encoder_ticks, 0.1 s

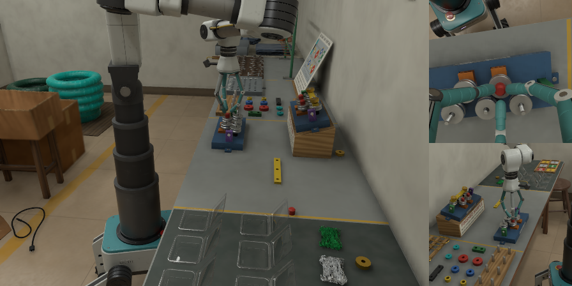R joints 83 15 -107 125 72 -79 78, 360 80 94, 0 0 -100, 82 57 0, 17, tips 0 -15 199, 13 7 199, -13 8 199. Torso joints 396. Base. Camera 102 -1157 544, 15 89 -42, 99 -16 0
2992,2224,828,3472,2868,1145,2931,17,0,-15,199,13,7,199,-13,8,199,396,0,0,2048

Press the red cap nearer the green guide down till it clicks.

2991,2224,828,3470,2867,1145,2931,10,0,-11,199,10,5,199,-9,5,199,396,0,0,2048
